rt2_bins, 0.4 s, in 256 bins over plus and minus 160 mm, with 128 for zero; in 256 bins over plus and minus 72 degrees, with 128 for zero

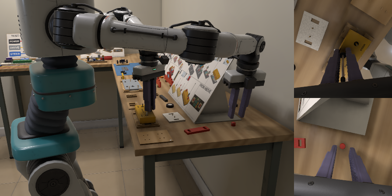R 594 -265 51, 4 20 -98, 98 -22 0, 30. L 346 -64 56, 0 0 -100, -93 -37 0, 15. Base. Camera -82 -941 401, 41 86 -30, 90 -43 -2

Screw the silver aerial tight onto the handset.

0 128 128 128 128 128 128 194 128 128 128 128 128 110 199 128 128 128
